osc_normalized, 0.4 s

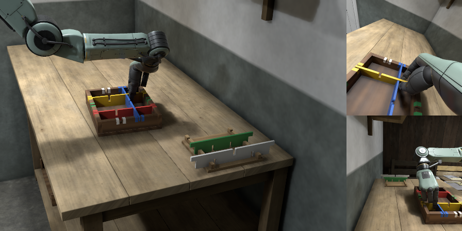R 594 181 51, -24 4 -97, 13 99 1, 0, tips 20 44 149, 22 68 151, 8 54 76, -14 52 68. Base. Camera 329 -1229 662, 26 86 -44, 96 -27 3

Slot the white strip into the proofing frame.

[0.000, 0.000, 0.000, 0.000, 0.000, 0.000, 0.93, -0.001, -0.028, -0.006, -0.007, 0.029, -0.007, 0.000, -0.007, 0.036, 0.000, -0.019, 0.054, 0.000, 0.000, 0.000]
